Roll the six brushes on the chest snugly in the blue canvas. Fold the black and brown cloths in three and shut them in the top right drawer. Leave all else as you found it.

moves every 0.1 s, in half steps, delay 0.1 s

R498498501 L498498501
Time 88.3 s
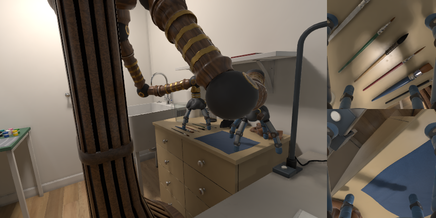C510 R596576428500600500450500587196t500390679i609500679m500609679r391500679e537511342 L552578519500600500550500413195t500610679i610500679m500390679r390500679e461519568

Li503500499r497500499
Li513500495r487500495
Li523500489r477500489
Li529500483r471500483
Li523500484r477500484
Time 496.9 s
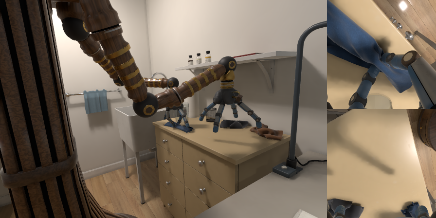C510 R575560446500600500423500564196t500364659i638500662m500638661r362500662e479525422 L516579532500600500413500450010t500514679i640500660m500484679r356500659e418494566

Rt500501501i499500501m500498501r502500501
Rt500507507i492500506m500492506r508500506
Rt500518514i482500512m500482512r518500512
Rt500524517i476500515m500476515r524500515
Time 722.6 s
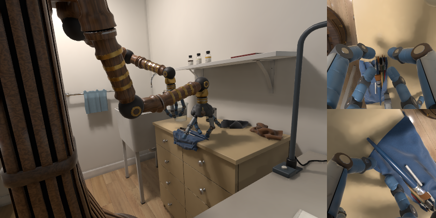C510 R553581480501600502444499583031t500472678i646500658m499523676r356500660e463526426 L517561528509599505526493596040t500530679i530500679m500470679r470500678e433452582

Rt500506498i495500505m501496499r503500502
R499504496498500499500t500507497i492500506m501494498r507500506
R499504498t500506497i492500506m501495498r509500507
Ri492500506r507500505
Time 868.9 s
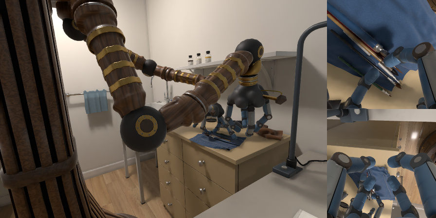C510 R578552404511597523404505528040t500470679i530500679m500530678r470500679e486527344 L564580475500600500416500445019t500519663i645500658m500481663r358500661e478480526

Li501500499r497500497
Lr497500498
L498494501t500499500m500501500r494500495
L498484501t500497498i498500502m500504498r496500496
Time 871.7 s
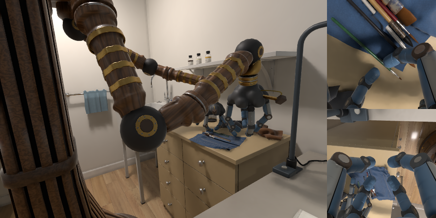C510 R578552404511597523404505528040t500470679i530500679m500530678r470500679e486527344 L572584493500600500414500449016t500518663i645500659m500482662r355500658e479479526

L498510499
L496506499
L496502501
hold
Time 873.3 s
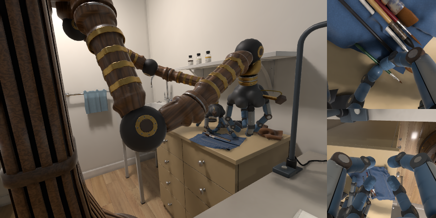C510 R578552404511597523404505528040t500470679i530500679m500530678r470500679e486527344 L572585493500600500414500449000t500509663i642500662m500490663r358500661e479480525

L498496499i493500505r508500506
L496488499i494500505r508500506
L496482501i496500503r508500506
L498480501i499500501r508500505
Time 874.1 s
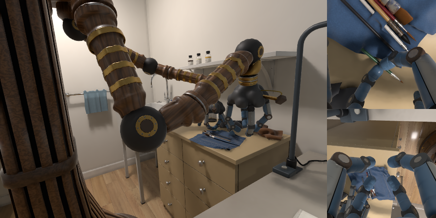C510 R578552404511597523404505528040t500470679i530500679m500530678r470500679e486527344 L572580493500600500414500449000t500509664i633500669m500491664r375500673e479477528

hold
hold
hold
hold
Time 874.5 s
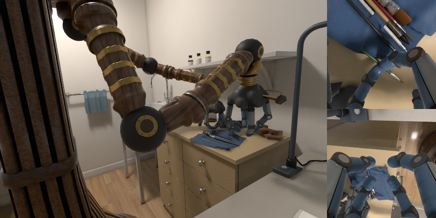C510 R578552404511597523404505528040t500470679i530500679m500530678r470500679e486527344 L572580493500600500414500449000t500509664i633500669m500491664r378500674e479477528

L495498503
L494496507
L492496512
L490498514
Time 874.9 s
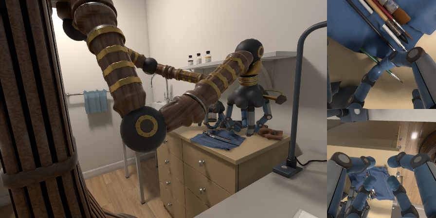C510 R578552404511597523404505528040t500470679i530500679m500530678r470500679e486527344 L572580494500600500414500449000t500509664i633500669m500491664r378500674e478477529

L490498514
L489496516
L489496516
L489498516
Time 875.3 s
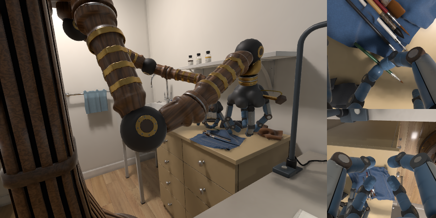C510 R578552404511597523404505528040t500470679i530500679m500530678r470500679e486527344 L570579498500600500414500449000t500509664i633500669m500491664r378500674e476478532

L489498516
L490496514
L493496510
L493498508
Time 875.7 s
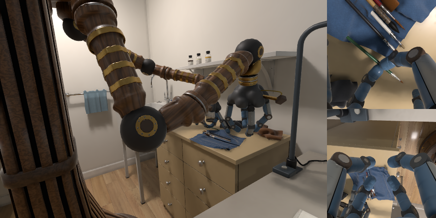C510 R578552404511597523404505528040t500470679i530500679m500530678r470500679e486527344 L569579500500600500414500449000t500509664i633500669m500491664r378500674e474478535

hold
hold
hold
hold
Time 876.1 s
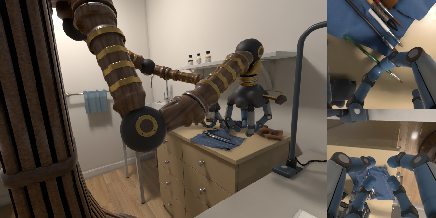C510 R578552404511597523404505528040t500470679i530500679m500530678r470500679e486527344 L568579500500600500414500449000t500509664i633500669m500491664r378500674e474478535

hold
hold
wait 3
L496498507
L492498512
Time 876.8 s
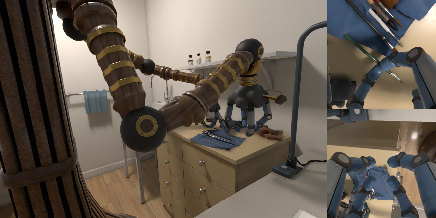C510 R578552404511597523404505528040t500470679i530500679m500530678r470500679e486527344 L568579501500600501414500449000t500509664i633500669m500491664r378500674e474478535

L489498516
L486498519
L486498519e495496511
L488498519
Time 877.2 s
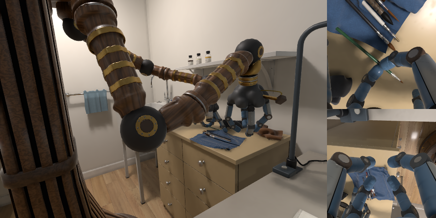C510 R578552404511597523404505528040t500470679i530500679m500530678r470500679e486527344 L566579505500600500414500449000t500509664i633500669m500491664r378500674e472478539

L489496518
L489496516
L490494512
L491490510
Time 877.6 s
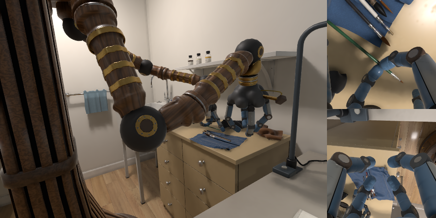C510 R578552404511597523404505528040t500470679i530500679m500530678r470500679e486527344 L564579508500600500414500449000t500509664i633500669m500491664r378500674e469478541

L490484505
L489480503
L491482502
L494488500
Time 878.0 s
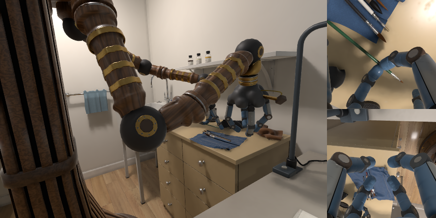C510 R578552404511597523404505528040t500470679i530500679m500530678r470500679e486527344 L563575509500600500414500449000t500509664i633500669m500491664r378500674e468477544

L494492498
L496496501
hold
hold
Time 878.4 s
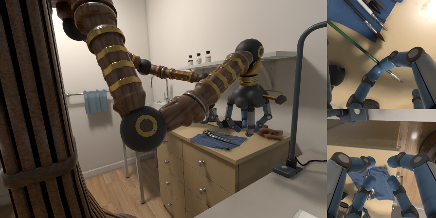C510 R578552404511597523404505528040t500470679i530500679m500530678r470500679e486527344 L562575509500600500414500449000t500509664i633500669m500491664r378500674e468477545

L498498491
L499496481
L500494471500498500500
L502492463e518494480
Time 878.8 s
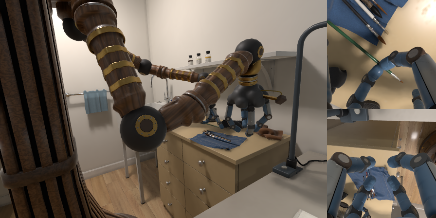C510 R578552404511597523404505528040t500470679i530500679m500530678r470500679e486527344 L563574505500600500415500448000t500509664i633500669m500491664r378500674e469477543

L503492455500498500500e521494477
L504492451500498500500e521498473
L503494449500496500500e519502470
L504496449e520500468
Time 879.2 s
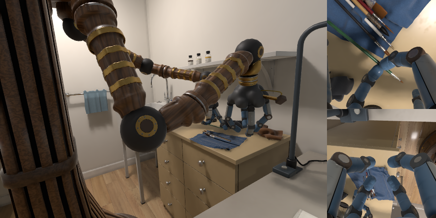C510 R578552404511597523404505528040t500470679i530500679m500530678r470500679e486527344 L564573495500600501416500446000t500509664i633500669m500491664r378500674e473477538

L503498449501498498500e520502468
L503498449501498498500e518502468
L503498449498498499500e518502466
L503500447498498499500
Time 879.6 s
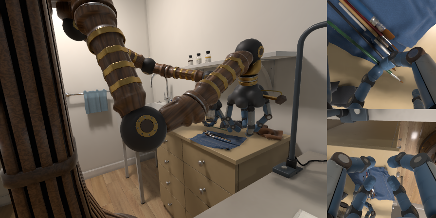C510 R578552404511597523404505528040t500470679i530500679m500530678r470500679e486527344 L566573483500600500417500445000t500509664i633500669m500491664r378500674e477477532

L501506446
L501510446
L501514461
L502516478
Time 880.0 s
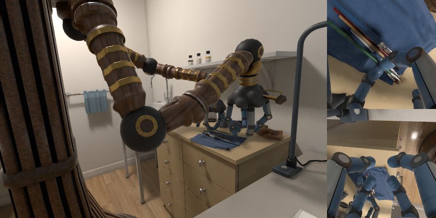C510 R578552404511597523404505528040t500470679i530500679m500530678r470500679e486527344 L567576472500600500417500444000t500509664i633500669m500491664r378500674e480479524

L501518490
L499518496
L496512499
hold
